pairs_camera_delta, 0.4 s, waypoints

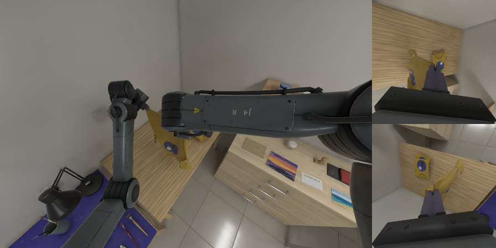R 4 31 560, 8 23 97, -19 96 -21, 3. L -213 -90 654, 9 14 99, 63 -78 5, 3. Base. Head 2 52. Camera 1027, 0 -62 -79

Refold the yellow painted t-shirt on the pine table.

R: position x=+1 y=-1 z=-1 rotation rx=-1.0 ry=-3.4 rz=-14.3 grip=+1 | L: position x=+0 y=-2 z=+1 rotation rx=+0.1 ry=+0.0 rz=+0.0 grip=+1 | base forward=+0 left=+0 turn_left=+0.0 | head pan=-0.1 tilt=+0.0
